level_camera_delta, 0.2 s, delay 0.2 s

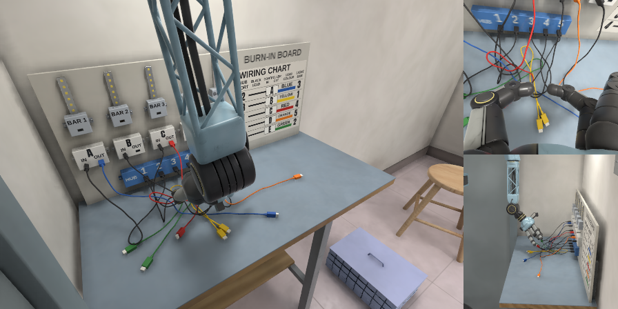R -90 398 491, -24 69 69, 90 -10 42, 21, tips 0 -23 158, 30 125 157, 0 21 160, -30 125 157. Camera 505, -2 51 86, 100 3 0

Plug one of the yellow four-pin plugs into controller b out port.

R549544422500494494499t500500500i500500500m500500500r500500499
